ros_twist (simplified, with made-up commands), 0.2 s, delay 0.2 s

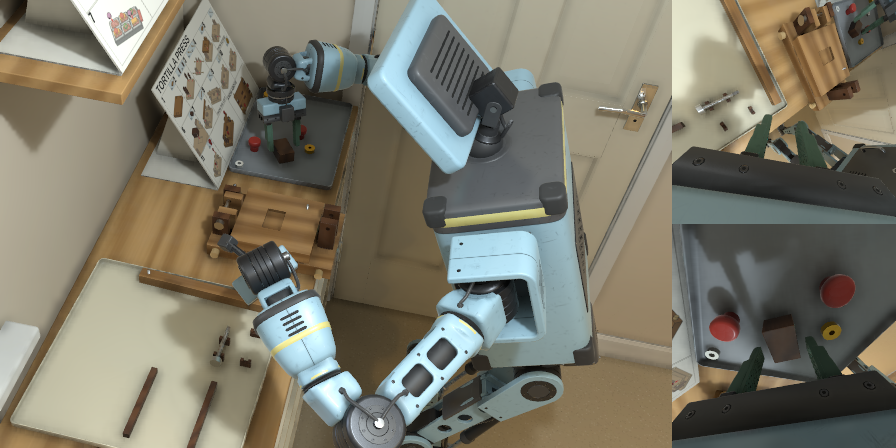R 535 -348 44, -15 21 -97, -83 -55 1, 58. L 449 230 192, 7 -57 -82, -65 -65 39, 34. Base. Camera 266 1234 1380, 5 -71 -71, -98 -17 10

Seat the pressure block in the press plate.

right_twist: {linear: {x: -0.002, y: 0.004, z: -0.013}, angular: {x: 0.01, y: 0.01, z: 0.00}}
right_gripper: {position: 0.017}
left_twist: {linear: {x: 0.000, y: 0.000, z: 0.000}, angular: {x: 0.00, y: 0.00, z: 0.00}}
left_gripper: {position: 0.034}
cmd_vel: {linear: {x: 0.000, y: 0.000}, angular: {z: 0.00}}
